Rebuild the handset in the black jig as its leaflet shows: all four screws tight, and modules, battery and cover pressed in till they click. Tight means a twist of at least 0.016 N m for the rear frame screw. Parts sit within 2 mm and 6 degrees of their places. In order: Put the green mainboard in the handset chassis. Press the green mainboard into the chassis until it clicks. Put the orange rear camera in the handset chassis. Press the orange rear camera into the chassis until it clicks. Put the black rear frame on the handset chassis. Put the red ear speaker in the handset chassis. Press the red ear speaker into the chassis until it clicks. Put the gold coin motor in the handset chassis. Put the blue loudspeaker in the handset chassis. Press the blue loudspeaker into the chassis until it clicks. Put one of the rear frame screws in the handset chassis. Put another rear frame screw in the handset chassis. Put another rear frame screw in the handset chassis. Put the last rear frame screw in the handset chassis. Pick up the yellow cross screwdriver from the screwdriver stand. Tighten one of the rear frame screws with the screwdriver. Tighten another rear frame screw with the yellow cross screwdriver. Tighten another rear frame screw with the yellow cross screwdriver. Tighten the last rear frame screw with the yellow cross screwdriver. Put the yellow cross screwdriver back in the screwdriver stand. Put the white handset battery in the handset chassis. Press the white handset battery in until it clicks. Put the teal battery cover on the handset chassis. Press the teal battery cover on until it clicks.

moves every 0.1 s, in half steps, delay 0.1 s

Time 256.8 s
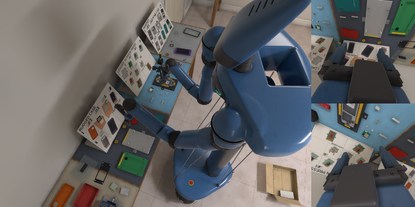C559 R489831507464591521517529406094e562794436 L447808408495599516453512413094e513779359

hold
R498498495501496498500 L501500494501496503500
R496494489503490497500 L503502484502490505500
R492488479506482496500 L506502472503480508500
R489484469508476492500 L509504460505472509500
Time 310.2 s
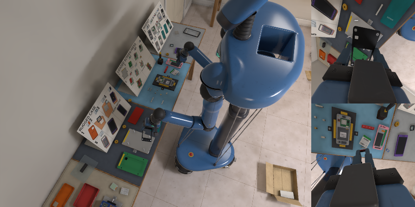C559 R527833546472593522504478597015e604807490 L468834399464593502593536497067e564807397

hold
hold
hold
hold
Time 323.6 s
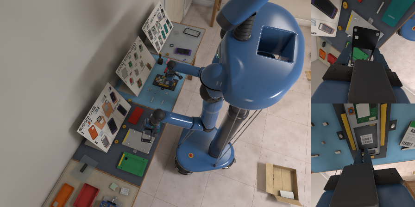C559 R513874523500600500537500593008e588807497 L468834398464593501593536497067e564807395

hold
R500500500
hold
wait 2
R500502500
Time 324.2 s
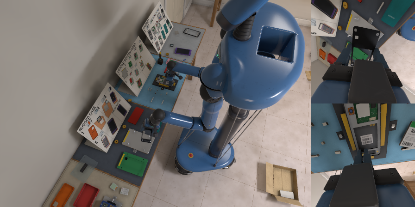C559 R513874523500600500537500593008e588807497 L468834398464593501593536497067e564807395

R500506500
R500508500
R500506500
R500504500
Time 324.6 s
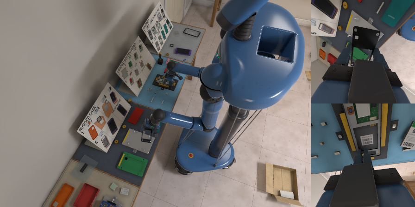C559 R513876523500600500537500593008e588807497 L467834398464593501593536497067e564807395

hold
hold
R500500500500500500505
hold
hold
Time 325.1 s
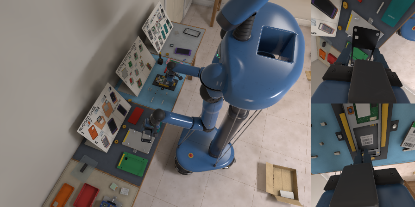C559 R513876523500600500537500593013e588807497 L468834398464593501593536497067e564807395

hold
R501498498
R501494498
R500492500500500500487
hold
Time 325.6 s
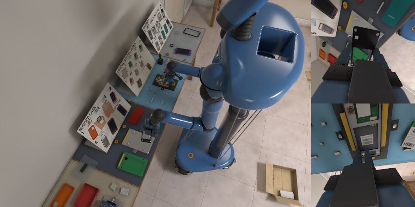C559 R513875523500600500537500593013e588807497 L468834398464593501593536496067e564807395

hold
hold
hold
hold
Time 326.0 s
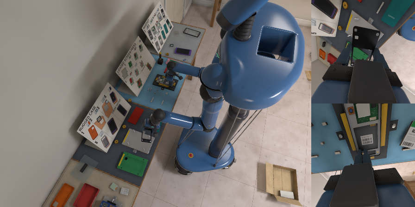C559 R513875523500600500537500593000e588807497 L468834398464593501593536497067e564807395

hold
R502504501
R502508501
R500512500
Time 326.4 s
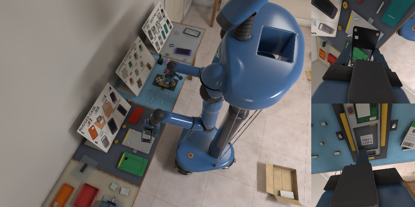C559 R513875523500600500537500593000e588807497 L468834398464593501593536497067e564807395

R500510500
R500514500
R500516500
R500518500
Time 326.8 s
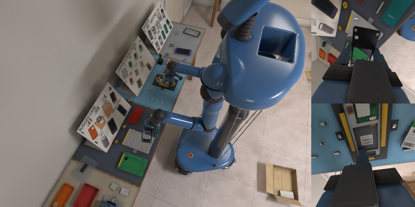C559 R513876523500600500537500593000e588807497 L468834398463593502593537497067e564807395

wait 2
R500512500
R500504500
R500494500
R501482503
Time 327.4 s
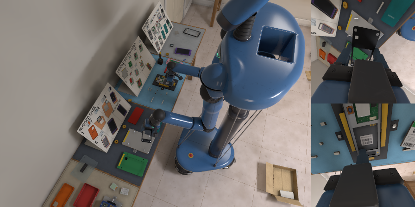C559 R513875523500600500537500593000e588808497 L467834398464593501593536497067e564807395

R504472511504504506500
R510470522506506511500
R514472539508508517500
R517474551511510520535
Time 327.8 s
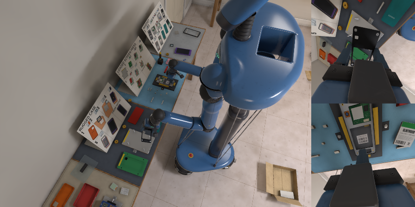C559 R515869528492600504540500591000e593808496 L468834398464593502593536497067e564807395

R522478564513512521500
R526486577515516520500
R533494589515520520500
R538498597516520518500
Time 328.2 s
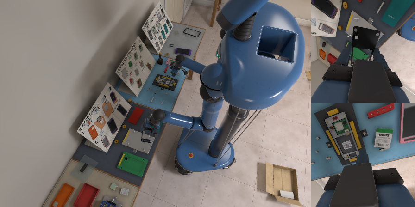C559 R521866545478596515551498586000e600807491 L467834398464593502593536497067e564807395

R543500602514522513500
R543502602510522507500
R546502601504522500500
R546504599496522494500
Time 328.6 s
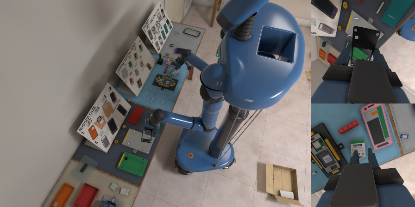C559 R530866567476594526565496576035e597808492 L468834398464593502593536497067e564807395

R547506597490522489500
R547506592484522487500
R543508582479518484500
R537514571479516484500
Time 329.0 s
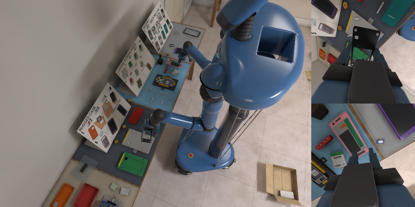C559 R540868586488598517575498566035e587807507 L467834398464593502593536497067e564807395

R532518557480514485500
R527518544480512487500
R519516532483508488500
R513514521488506493500
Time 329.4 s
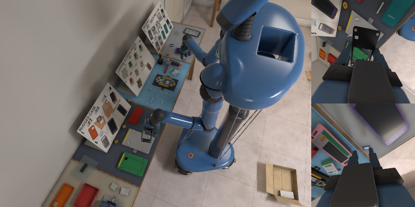C559 R546872597498600503580500559035e581802523 L468834398464593501593536496067e564807395

R507514509493504497500
R501514503
R500510500
hold
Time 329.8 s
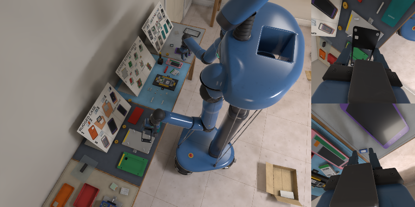C559 R547875598500600500581500558035e580801527 L468834398464593501593536496067e564807395

R500500500
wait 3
R501504498
R501508498
R501512498
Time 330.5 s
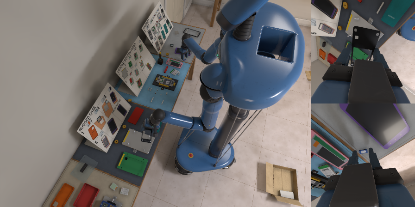C559 R547876598500600500581500558035e580801527 L468834398464593501593536497067e564807395

R500514500
R500514500500498500500
R500512500
R500510500
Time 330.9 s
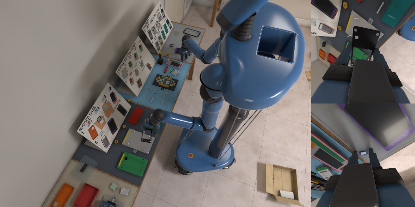C559 R547879598500600500581500559035e579800528 L468834398464593501593536497067e564807395

R500506500
hold
hold
R500500500500500500487
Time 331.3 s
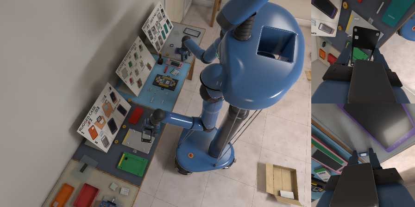C559 R547880598500600500581500559035e579800528 L468834398464593501593536497067e564807395

hold
hold
hold
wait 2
R501492498500500500492
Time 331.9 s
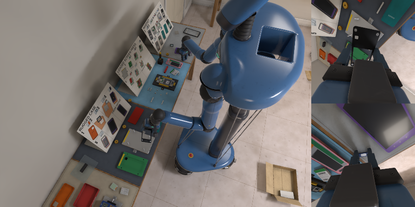C559 R547880598500600500581500559027e579800528 L468834398464593501593536496067e564807395

R501486498
R500480500
R500474500
R498470495504500502500
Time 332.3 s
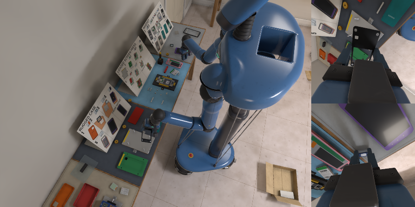C559 R547876598500600500581500559027e580801527 L468834398464593501593536497067e564807395

R492468488509498504500
R486468477515494506500
R481470468518492510500
R475474457519488511500
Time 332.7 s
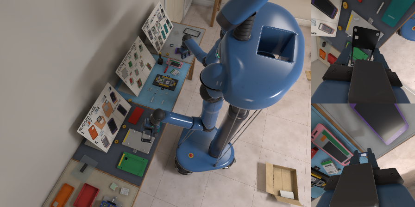C559 R544869593495599510579498562027e583805516 L467834398464593501593536496067e564807395

R469480445520486513500
R463488434522484514500
R457494423520480515500
R455498413516478513500
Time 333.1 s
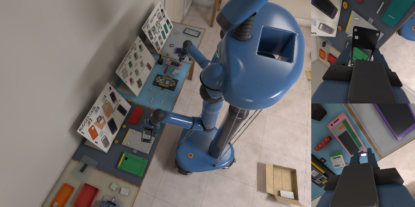C559 R536866579483596524571495571027e591808499 L468834398464593501593536497067e564807395

R454500406511478509500
R455502404503478503500
R457504403494476498500
R459506404487476490500
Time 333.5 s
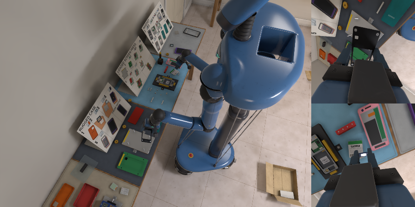C559 R526866558476594524558494581027e600807490 L468834398464593501593536497067e564807395

R459506404483478484500
R463510410482480481500
R471514422483482479500
R479516434483486479500
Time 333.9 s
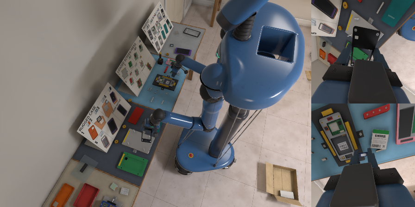C559 R519868538487599510544497590027e597808494 L467834398464593501593536496067e564807395

R482516446485488480500
R487518459488492482500
R490516472491494485500
R496514485
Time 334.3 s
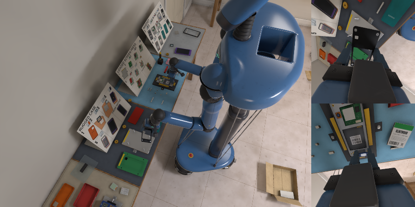C559 R516872529500600501538499593027e589808497 L467834398464593501593536497067e564807395

R497514497
R500510500
hold
hold
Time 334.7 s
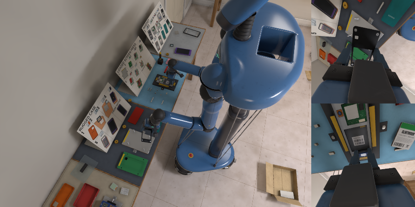C559 R515874528500600500537500593027e589807498 L468834398464593501593536497067e564807395

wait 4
R501502498
hold
R502504501
R500504500
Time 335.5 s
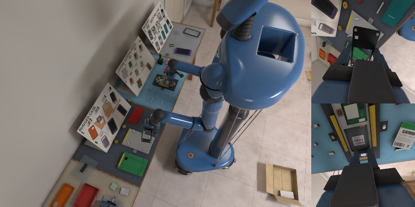C559 R515874528500600500537500593027e589808497 L468834398464593501593536497067e564807395

R500506500
hold
R500504500
hold
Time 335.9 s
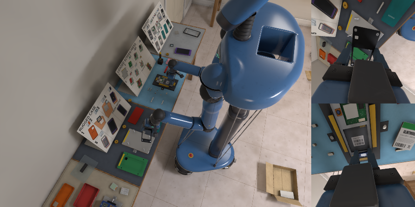C559 R516875528500600500537500593027e589807498 L468834398464593501593536497067e564807395

hold
hold
R500502500
hold
R499502502
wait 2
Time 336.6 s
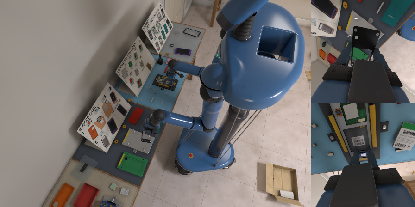C559 R515876529500600500537500593027e588807498 L468834398464593501593536497067e564807395

hold
hold
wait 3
R500500500500500500510
R500500500500500500504
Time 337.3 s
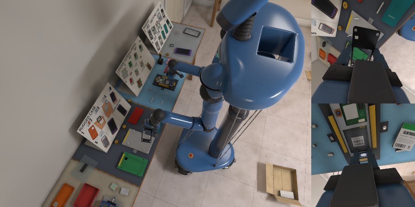C559 R515876529500600500537500593027e588807498 L468834398464593501593536497067e564807395

hold
hold
hold
hold
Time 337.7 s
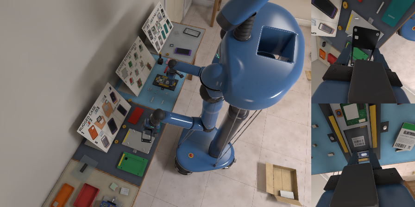C559 R515876528500600500537500593031e588807498 L467834398464593502593536497067e564807395

R500498500
R500494500
R500492500500500500469
hold
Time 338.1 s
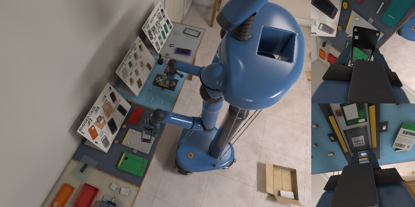C559 R515875529500600500537500593017e589807498 L468834398464593501593536496067e564807395

hold
hold
R500502500
R500506500
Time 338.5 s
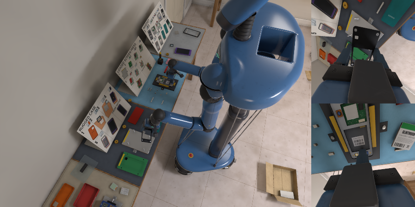C559 R515875529500600500537500593000e589807498 L468834398464593501593536497067e564807395

R500508500
R500510500
R500512500
R500516500
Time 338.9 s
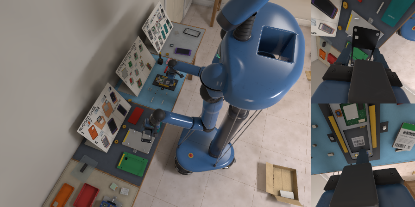C559 R515876529500600500537500593000e588807498 L468834398464593502593537497067e564807395

R500518500
hold
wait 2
R500512500
R500506500
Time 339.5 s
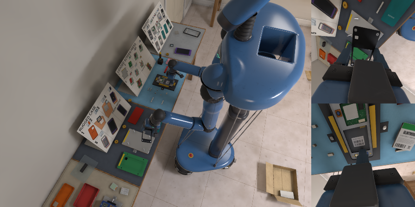C559 R515876529500600500537500593000e588807498 L468834398464593502593537497067e564807395

R500494500
R502482501
R506468507503502503500
R511458516506506507500
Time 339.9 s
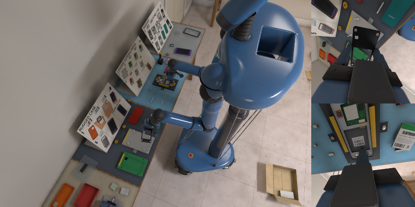C559 R515873529500600500538500593000e590808497 L467834398464593501593536497067e564807395

R516450524506510511500
R521448533510514513540
R527446544513518516540
R532446551514520519540
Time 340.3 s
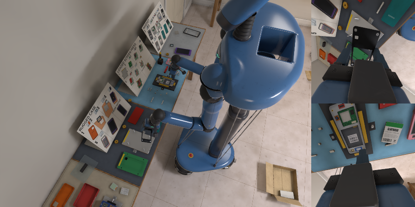C559 R519864534493600506544498590000e594808495 L468834398464593502593536497067e564807395

R535450555513520521540
R533456554513520521540
R530464546511518516526
R524470539510516513500
